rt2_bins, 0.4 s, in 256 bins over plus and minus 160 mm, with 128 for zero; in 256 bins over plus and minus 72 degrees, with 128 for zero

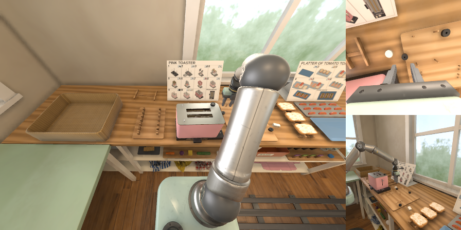R 559 -216 931, 0 0 -100, -13 -99 0, 38. Base. Camera 9 150 1481, 64 0 -77, 0 -100 0

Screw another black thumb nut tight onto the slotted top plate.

0 130 123 106 128 128 138 168 128 128 128
